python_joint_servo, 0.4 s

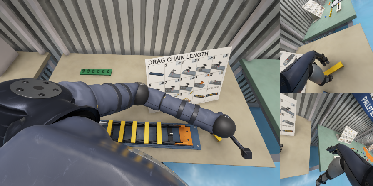R joints 80 98 -69 120 -98 65 -155, 441 -440 310, 0 0 -100, 100 0 0, 96, tips 15 -12 123, 21 106 124, 4 106 125, -13 107 122, -28 104 102. L joints 46 -5 -82 86 14 -77 60, 432 -193 46, 0 0 -100, -88 47 0, 36, tips 14 -21 125, 24 -72 126, 6 -72 125, -10 -40 66, -21 -39 59. Torso joints 805. Base. Camera 107 36 640, 43 28 -86, 55 -84 0
right.servo_j([1.389, 1.706, -1.203, 2.088, -1.715, 1.126, -2.707])
right.gripper.move(0.096)
right.move_thumb(0.015, -0.012, 0.123)
right.move_index(0.021, 0.106, 0.124)
right.move_middle(0.004, 0.106, 0.125)
right.move_ring(-0.013, 0.107, 0.122)
right.move_little(-0.028, 0.104, 0.102)
left.servo_j([0.809, -0.087, -1.439, 1.507, 0.243, -1.340, 1.040])
left.gripper.move(0.036)
left.move_thumb(0.014, -0.021, 0.125)
left.move_index(0.024, -0.072, 0.126)
left.move_middle(0.006, -0.072, 0.125)
left.move_ring(-0.010, -0.040, 0.066)
left.move_little(-0.021, -0.039, 0.059)
torso.move(0.805)
base.move(0.000, 0.000, 0.000)

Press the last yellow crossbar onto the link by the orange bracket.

right.servo_j([1.389, 1.706, -1.202, 2.088, -1.715, 1.128, -2.707])
left.servo_j([0.826, -0.089, -1.517, 1.441, 0.250, -1.258, 1.102])
left.move_thumb(0.015, -0.021, 0.125)
left.move_middle(0.006, -0.071, 0.125)
left.move_little(-0.022, -0.039, 0.059)
